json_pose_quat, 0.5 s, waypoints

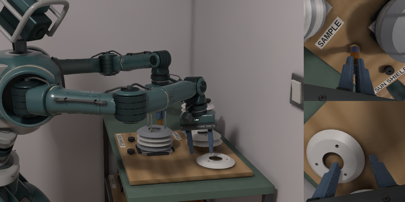R 573 -234 59, 12 -7 -99, -88 45 -14, 52. L 502 17 106, 0 0 -100, -89 -45 0, 6. Base. Camera 77 -1545 582, 24 94 -25, 97 -24 0
{"right": {"position": [0.573, -0.234, 0.059], "rotation": [0.035, -0.519, 0.852, -0.061], "gripper": 0.052}, "left": {"position": [0.502, 0.017, 0.106], "rotation": [0.001, -0.851, 0.526, 0.000], "gripper": 0.006}, "base": [0.000, 0.000, 0.000]}

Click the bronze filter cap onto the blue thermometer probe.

{"left": {"position": [0.502, 0.017, 0.098], "rotation": [0.000, -0.851, 0.525, -0.001], "gripper": 0.008}}
